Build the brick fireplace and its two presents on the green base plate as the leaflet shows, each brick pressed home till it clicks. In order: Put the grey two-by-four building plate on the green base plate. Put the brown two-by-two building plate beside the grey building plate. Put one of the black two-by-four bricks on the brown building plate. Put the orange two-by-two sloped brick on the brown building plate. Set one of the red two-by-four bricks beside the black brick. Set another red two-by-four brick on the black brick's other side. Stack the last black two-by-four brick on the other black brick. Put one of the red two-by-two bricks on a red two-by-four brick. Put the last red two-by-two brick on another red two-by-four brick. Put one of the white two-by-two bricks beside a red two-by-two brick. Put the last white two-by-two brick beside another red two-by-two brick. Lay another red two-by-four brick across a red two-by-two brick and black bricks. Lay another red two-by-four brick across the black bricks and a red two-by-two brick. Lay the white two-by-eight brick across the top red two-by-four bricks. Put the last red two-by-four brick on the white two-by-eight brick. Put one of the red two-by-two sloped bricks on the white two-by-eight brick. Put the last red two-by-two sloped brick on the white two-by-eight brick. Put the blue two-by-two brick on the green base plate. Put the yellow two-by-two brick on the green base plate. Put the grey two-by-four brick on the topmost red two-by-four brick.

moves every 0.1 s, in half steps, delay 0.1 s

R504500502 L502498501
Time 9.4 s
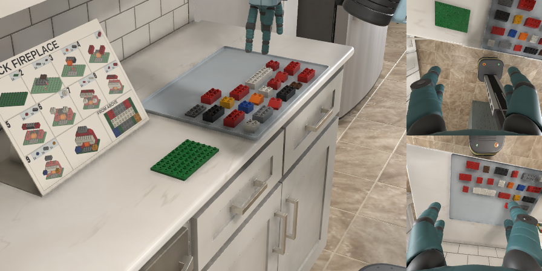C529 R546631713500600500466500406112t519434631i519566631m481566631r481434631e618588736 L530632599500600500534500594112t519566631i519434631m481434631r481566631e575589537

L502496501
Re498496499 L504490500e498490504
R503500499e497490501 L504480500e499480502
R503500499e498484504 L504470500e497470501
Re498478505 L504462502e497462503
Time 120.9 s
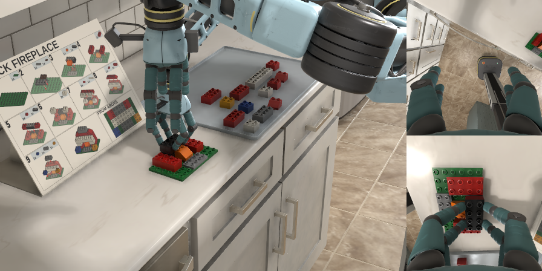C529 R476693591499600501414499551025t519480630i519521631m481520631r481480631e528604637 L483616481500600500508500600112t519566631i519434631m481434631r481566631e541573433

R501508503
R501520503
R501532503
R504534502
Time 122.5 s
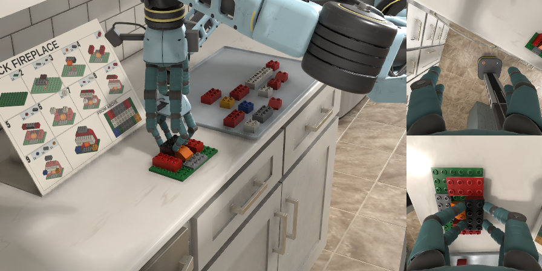C529 R476694591499600501414499551026t519480630i519522631m481522631r481479631e528604636 L483616481500600500508500600112t519566631i519434631m481434631r481566631e541573433

R502492501t500496500i500504500m500504500r500496500
R502482501t500489500i500509500m500510500r500489500
R504472502t500488501i500510500m500511500r500488500
R506454507500502500500t500492501i500507500m500508500r500492500
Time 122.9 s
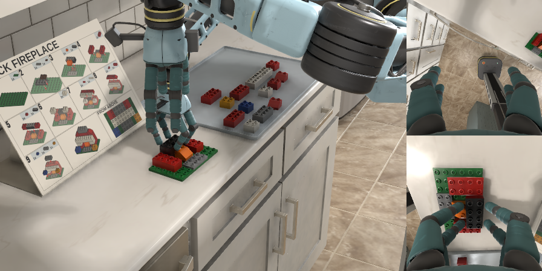C529 R476692591499600501414499551039t519472630i519528631m481528631r481473631e528604637 L483615481500600500508500600112t519566631i519434631m481434631r481566631e541573433

R511442514500504500500
R529442539501510498500m500501500
R550450566501518498500
R573464596503532497500e563466585 Le497500503
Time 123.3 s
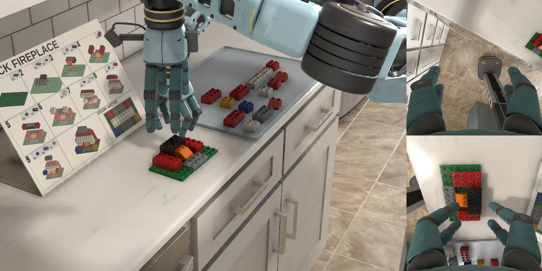C529 R480682596499600501417498555050t519467631i519533631m481533631r481467631e532598645 L483616481501600500508500600112t519566631i519434631m481434631r481566631e541573433

R590474617504542495500e579472592
R601484628505552493500e597482593
R604490631503558493500e609492590
R604494631504564491500e616498578
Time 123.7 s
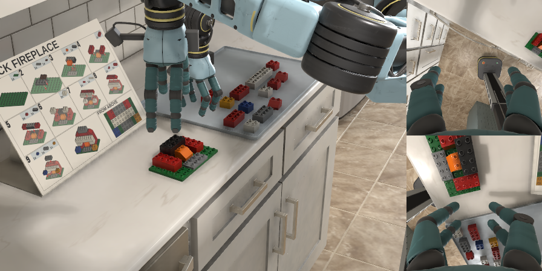C529 R493679614501600503432498573050t519467631i519533631m481533631r481467631e544594657 L483615481500600500508500600112t519566631i519434631m481434631r481566631e541574433

R604498631504568491500e623502568
R602500630505570489500e627506554
R602502630502572490500e632510543
R604504631502572490500
